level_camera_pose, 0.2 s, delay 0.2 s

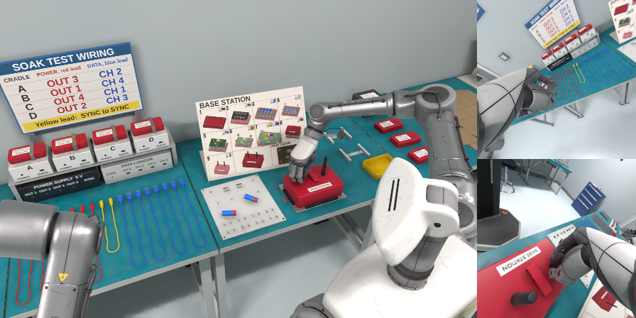R 212 916 983, 1 100 0, -69 1 -72, 16, tips 16 34 134, 26 67 135, 7 66 135, -11 44 66. L -345 609 433, 0 100 0, 54 0 -84, 0, tips 27 -85 103, 30 -114 134, 6 -44 70, -11 -41 63. Base. Camera 998, -1 65 76, 100 1 0
R553729496501600500431501428016t500500500i500500500m500500500r500500500 L414652358500600500554500416000t500500500i500500500m500500500r500500500 B500500500

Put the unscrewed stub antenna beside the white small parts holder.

R553729496501600501400501492017m500501500r500499505 Li501496498m501500499r500501501
